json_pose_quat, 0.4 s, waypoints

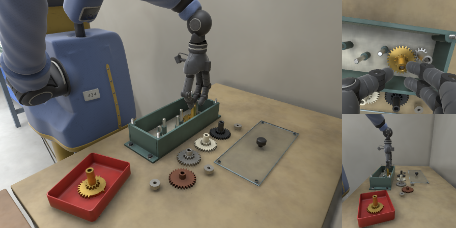R 553 126 916, 0 -1 -100, -7 100 -1, 20, tips 0 -21 176, 15 21 178, -15 20 178. Base. Camera 1000 -501 1283, -58 65 -48, 74 67 0
{"arm": {"position": [0.553, 0.126, 0.916], "rotation": [0.002, -0.033, 0.999, -0.003], "gripper": 0.020, "thumb": [0.000, -0.021, 0.176], "index": [0.015, 0.021, 0.178], "middle": [-0.015, 0.020, 0.178]}, "base": [0.000, 0.000, 0.000]}

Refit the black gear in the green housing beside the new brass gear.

{"arm": {"position": [0.634, 0.128, 0.941], "rotation": [0.001, -0.015, 1.000, -0.004], "thumb": [0.000, -0.022, 0.176], "index": [0.015, 0.021, 0.179], "middle": [-0.015, 0.021, 0.178]}}
